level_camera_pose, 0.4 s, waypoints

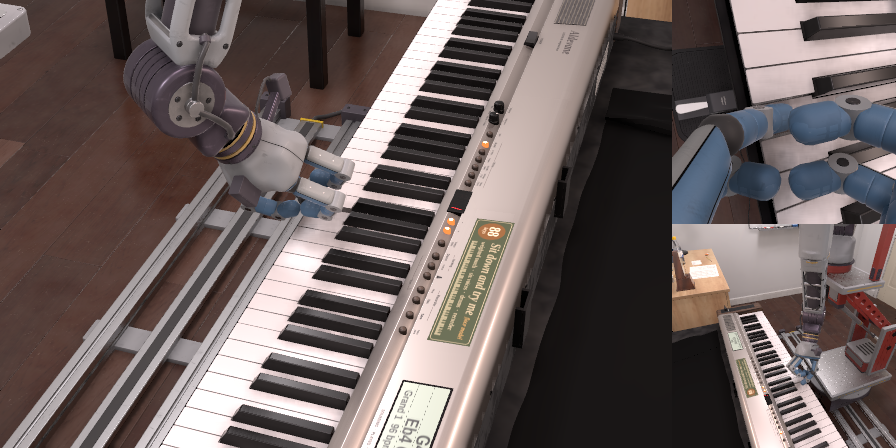R -36 713 998, 51 79 33, 81 -33 -48, 0, tips 0 0 147, 18 11 108, -18 11 108, -18 -11 108. Camera 809, -2 59 80, 100 3 0
R491678499551579533581467452000t500500500i500500500m500500500r500500500

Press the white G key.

R491677499i500501500
